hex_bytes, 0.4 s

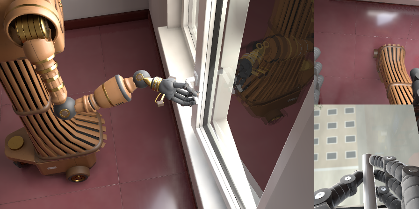R 111 1294 980, 92 1 -39, -1 100 0, 10, tips 0 -12 143, 23 13 146, 0 16 147, -23 4 142. L -249 1191 1791, 0 100 0, 17 0 -99, 126, tips 0 76 145, 23 -74 147, 0 -74 147, -23 -74 147. Camera 2415, -2 81 59, 100 3 0

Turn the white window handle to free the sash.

A5A7ED5C69835ED96EFFF8007F380780080D80080080C80C8008008007FC7FD8008008007FE000800800800800800800800800800800800800
